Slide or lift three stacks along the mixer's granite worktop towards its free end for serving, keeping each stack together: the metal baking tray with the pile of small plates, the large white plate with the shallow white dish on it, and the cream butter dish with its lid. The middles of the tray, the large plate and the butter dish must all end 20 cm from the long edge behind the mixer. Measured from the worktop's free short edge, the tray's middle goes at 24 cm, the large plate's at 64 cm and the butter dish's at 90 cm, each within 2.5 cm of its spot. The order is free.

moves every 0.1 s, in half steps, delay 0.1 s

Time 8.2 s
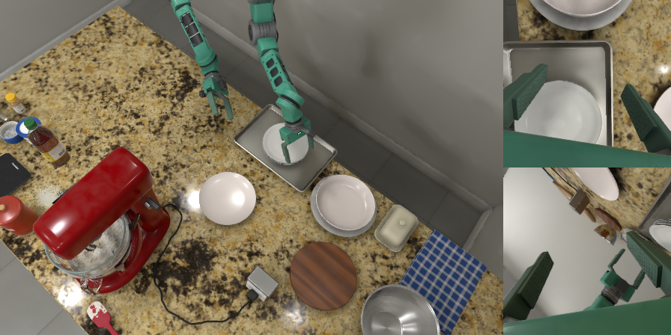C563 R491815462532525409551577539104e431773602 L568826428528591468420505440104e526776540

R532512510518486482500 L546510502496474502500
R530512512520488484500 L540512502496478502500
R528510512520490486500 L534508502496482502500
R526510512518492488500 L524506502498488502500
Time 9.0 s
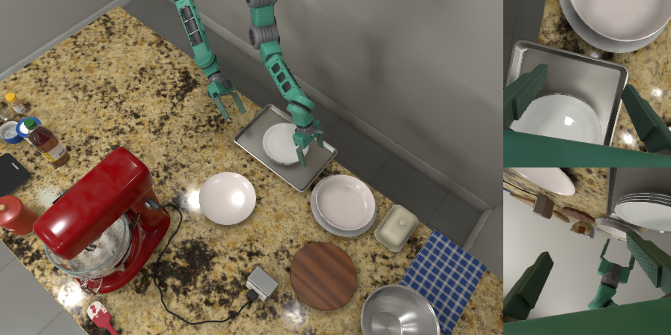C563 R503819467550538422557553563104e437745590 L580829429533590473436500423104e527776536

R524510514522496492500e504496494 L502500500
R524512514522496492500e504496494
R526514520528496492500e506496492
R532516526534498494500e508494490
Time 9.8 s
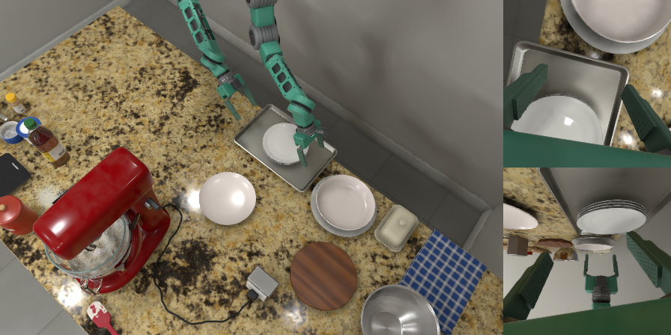C563 R514825476556562445558519579104e439743586 L580829429533590473436500423104e527777535

R528516536540510512500e520492482
R524514532534510512500e520498482 Le500496500
R520510526528508510500e518500486
R512508520520506508500e512500490
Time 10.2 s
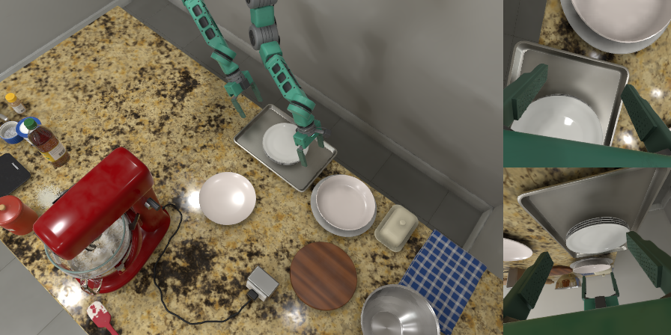C563 R520828483547578459562504579104e443742583 L580829429533590473436500423104e527777535

R506504510512504504500e508502494
Re502502498
hold
hold
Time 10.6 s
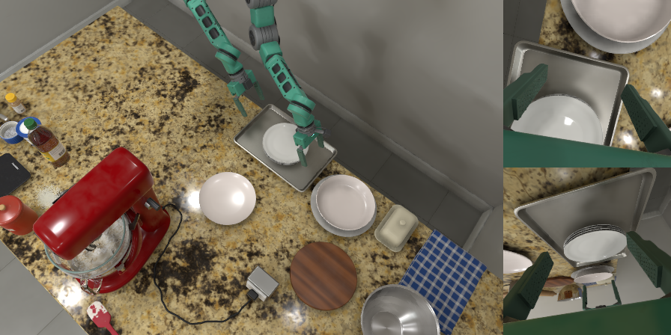C563 R521829485544582464564500577104e445742582 L580829429533590473436500423104e527777535

R504510498
R506524496e506518494 Le500498500
R512546494
R516564492
R518584490
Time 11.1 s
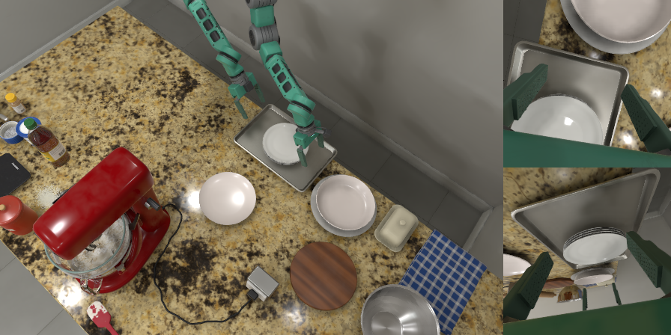C563 R522833484544582464563500577104e446745580 L580829429533590473436500423104e527777535

R516592488
R510582492
R504566498
R496548504
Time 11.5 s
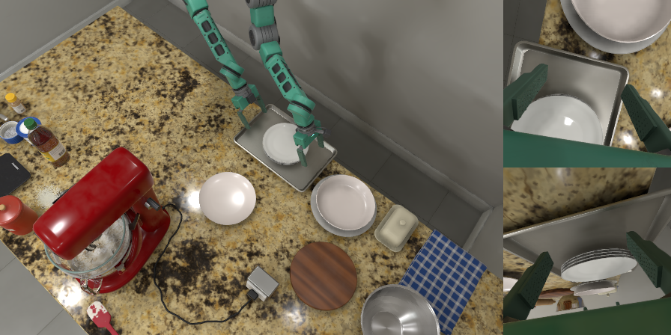C563 R525848483544582464563500577104e451750573 L580829429533590473436500423104e527777536

R490536508
R484518510
R478506514
R472500520
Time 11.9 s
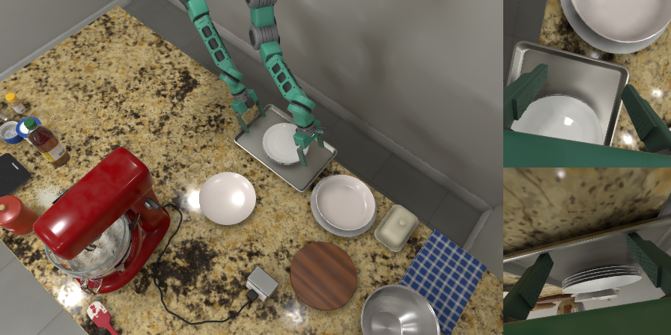C563 R524857484544582464563500577104e452753572 L580829429533590473436500423104e527777535

R462502526500498500500
R446502538500496502500
R428504548500494502500
R410504558502492502500
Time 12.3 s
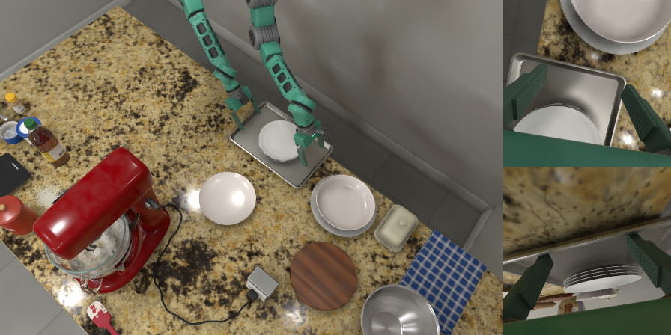C563 R517857488545581464562500578104e446754578 L580829429533590473436500423104e527777535

R398506562502492502500
R392506566502492502500
R392508566502494500500
R394508566502494500500
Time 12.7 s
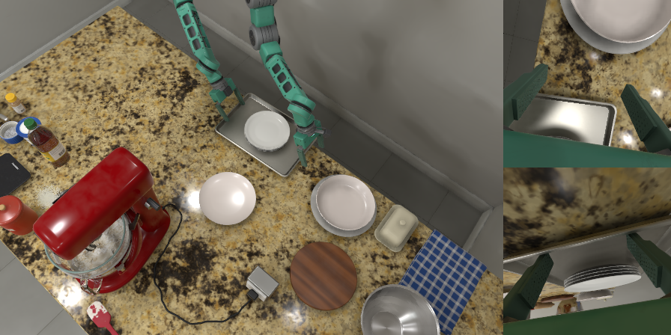C563 R501856498547582466559500581104e435753593 L580829429533590473436500423104e527777535

R392508564502494502500
R392508566502494502500
R392508564500494502500
R392508564
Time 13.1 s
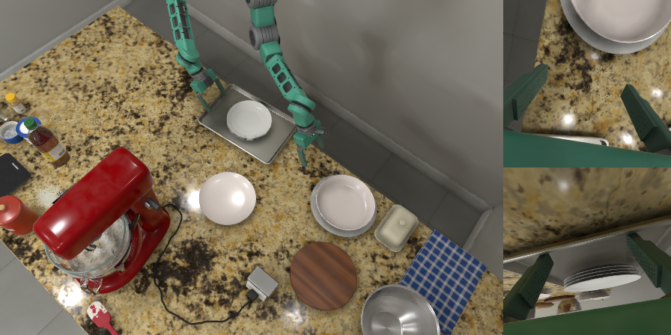C563 R478856511548581468555500583104e429751607 L580829429533590473436500423104e527777535

R394508564502496502500
R392508564502496502500
R392508564502496502500
R392506564
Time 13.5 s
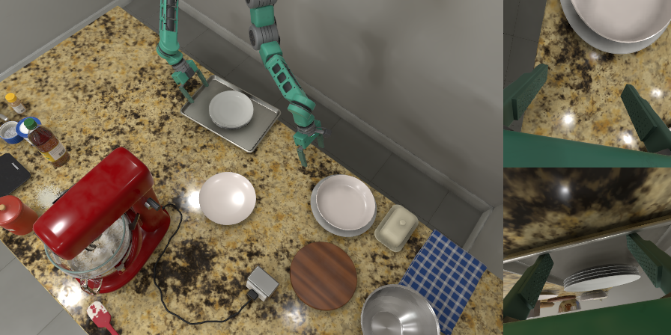C563 R457857523550581469552500585104e430750619 L580829429533590473436500423104e527777535

R394506564502498504500
R392506564504498504500
R392506564504498504500
R392506564504498504500
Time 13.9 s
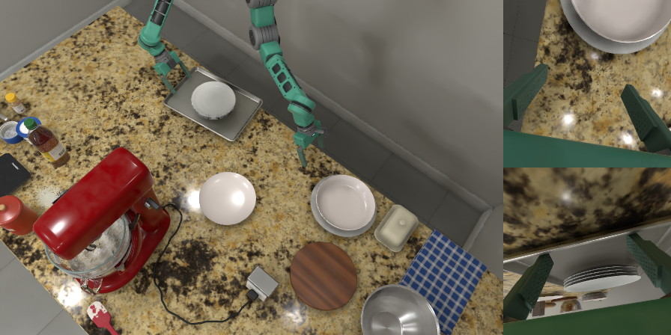C563 R436857535549582470551501586104e439755626 L580829429533590473436500423104e527777535

R392506564504498504500
R392506564504500506500
R392506566504500506500
R394504568506500506500
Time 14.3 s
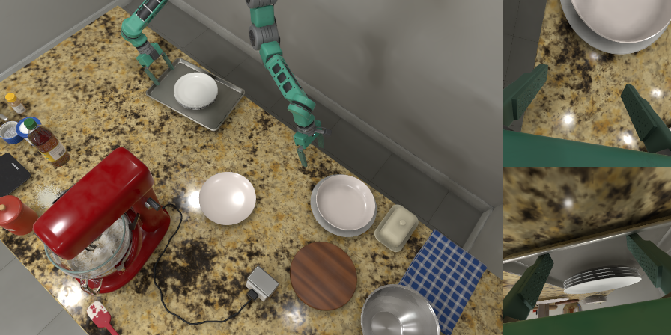C563 R415857547548583471551501586104e445756620 L580829429533590473436500423104e527777535

R392504568506500506500
R392504568506502508500
R394504570506502508500
R394504572506504506500
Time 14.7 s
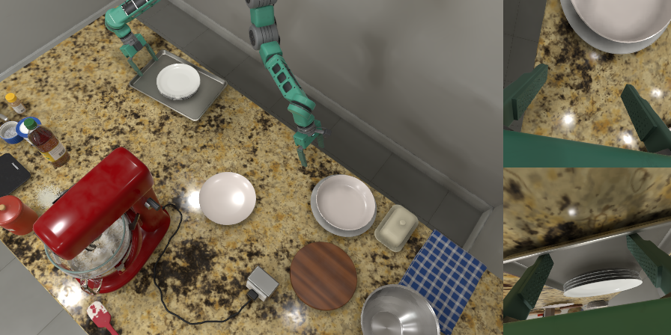C563 R397857558545585473551500586104e442758611 L580829429533590473436500423104e527777535

R396504572504504506500
R396504572504504506500
R398502574506504506500
R400502574506504506500
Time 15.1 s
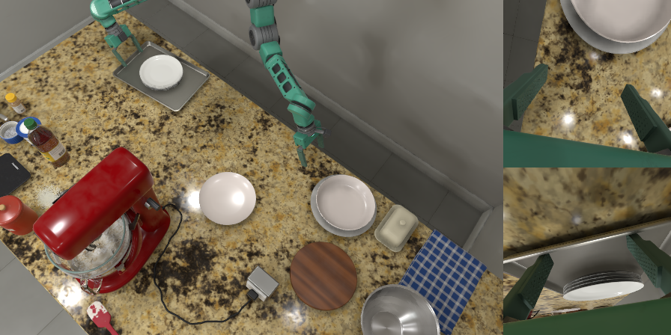C563 R376857571541587473553501585104e431761606 L580829429533590473436500423104e527777535

R400502576506504506500
R402502578504506506500
R404502578504506506500
R406502580504506504500
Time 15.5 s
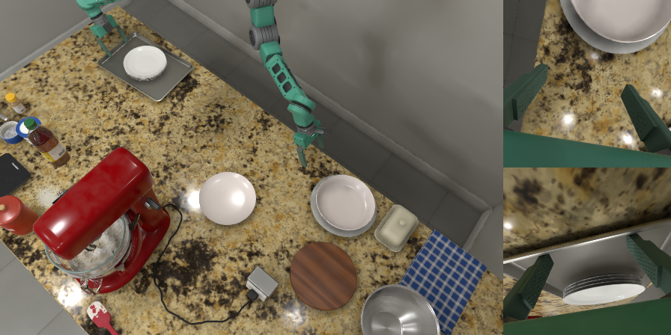C563 R356857586538589475555500583104e417762605 L580829429533590473436500423104e527777535

R408500580504506504500
R414500578504508504500
R424500570504508504500
R438500558502506502500
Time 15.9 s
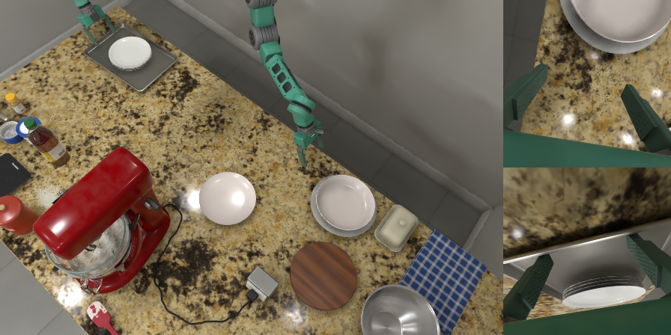C563 R336858603534591475559500580104e400761609 L580829429533590473436500423104e527777535

R452500546502504502500
R458500542502504502500
R462500538502504502500
R468500532
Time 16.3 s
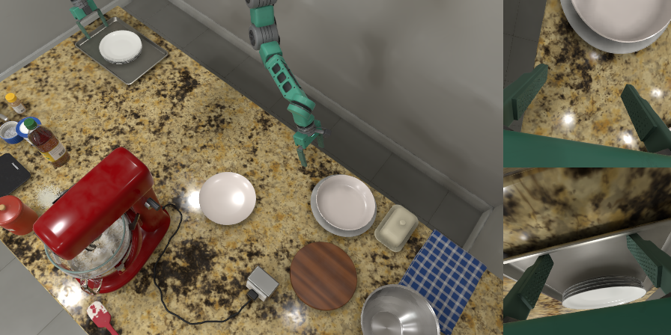C563 R325858613532591475562500578104e388758613 L580829429533590473436500423104e527777535

R478498522500502500500
R492492506
R504482496
R512460490502500504500
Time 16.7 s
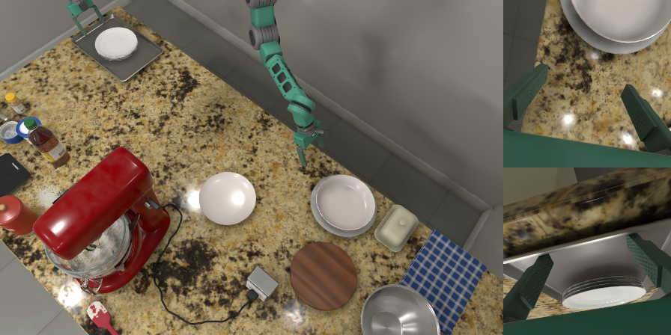C563 R321857618532591474563500577104e382756616 L580829429533590473436500423104e527777535

R516440488502500504500
R512418490504500506500
R508408492506500506500
R506408494506500506500
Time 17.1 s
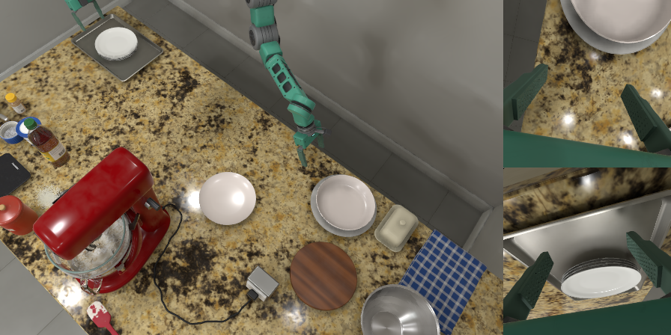C563 R323848616530592475564500577104e392755613 L580829429533590473436500423104e527777535

R506418494504500504500
R506442496502500502500
R504462496
R504484498500500500500
